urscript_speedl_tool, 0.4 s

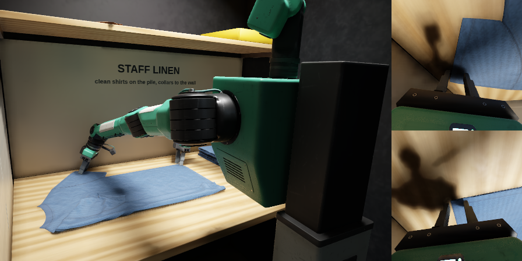R -73 478 1388, -13 98 -13, 55 -4 -84, 34. L -526 477 1220, -42 91 -4, 3 -4 -100, 35. Base. Camera 493, 1 21 98, 100 -4 0

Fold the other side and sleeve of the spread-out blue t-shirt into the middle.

speedl(in_tool([0.000, 0.009, 0.000, -0.01, 0.00, 0.00]), a=5) # right
rq_move(193) # right
speedl(in_tool([0.001, 0.008, 0.001, -0.01, -0.01, 0.00]), a=5) # left
rq_move(198) # left
set_base([0.000, 0.000, 0.000])
